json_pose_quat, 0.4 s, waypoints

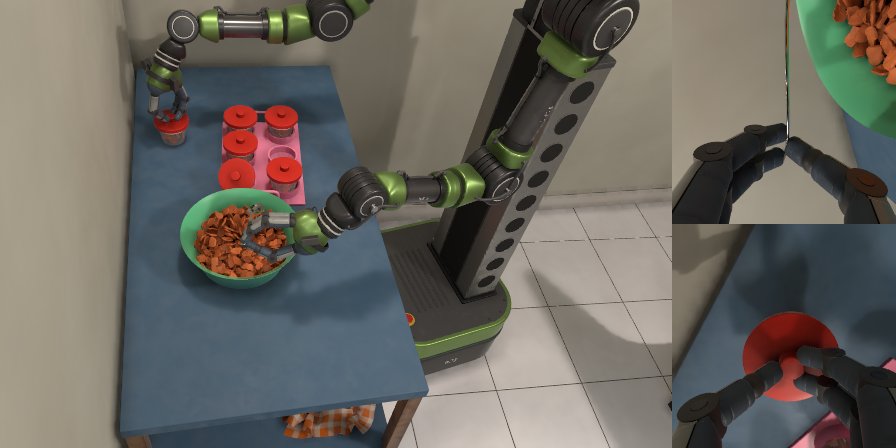R 761 -280 861, -1 0 -100, -87 -50 1, 9, tips 0 -9 143, 12 19 145, -12 15 145. L 696 240 958, 95 -26 -18, -5 43 -90, 0, tips 0 9 144, 12 -5 146, -12 -5 146. Base. Camera 886 944 1839, -31 -59 -75, -93 35 11
{"right": {"position": [0.761, -0.280, 0.861], "rotation": [0.001, 0.865, -0.502, -0.003], "gripper": 0.009, "thumb": [0.000, -0.009, 0.143], "index": [0.012, 0.019, 0.145], "middle": [-0.012, 0.015, 0.145]}, "left": {"position": [0.696, 0.240, 0.958], "rotation": [0.485, -0.328, 0.693, -0.420], "gripper": 0.000, "thumb": [0.000, 0.009, 0.144], "index": [0.012, -0.005, 0.146], "middle": [-0.012, -0.005, 0.146]}, "base": [0.000, 0.000, 0.000]}

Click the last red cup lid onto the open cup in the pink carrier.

{"right": {"position": [0.753, -0.275, 0.908], "rotation": [-0.001, 0.866, -0.500, -0.001], "gripper": 0.000, "thumb": [0.000, 0.010, 0.132], "index": [0.012, 0.000, 0.139], "middle": [-0.012, -0.003, 0.138]}, "left": {"position": [0.696, 0.239, 0.959], "rotation": [0.485, -0.329, 0.693, -0.420], "thumb": [0.000, -0.016, 0.130], "index": [0.012, 0.017, 0.134], "middle": [-0.012, 0.018, 0.131]}}
